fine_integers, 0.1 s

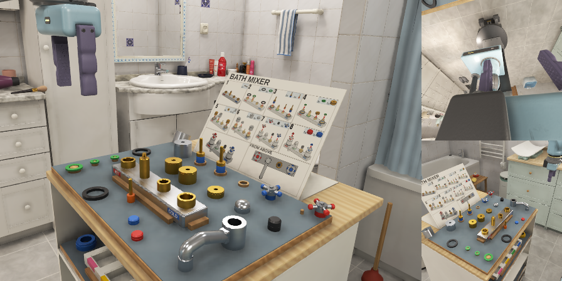R 383 -83 1118, 0 0 -100, 0 -100 0, 72. Base. Camera 231 -542 1179, 64 70 -30, 75 -66 4
38286,-8309,111800,-31416,1,-1,7199,0,0,0

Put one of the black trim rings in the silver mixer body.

38286,-8309,111800,-31416,1,-1,7199,0,0,0
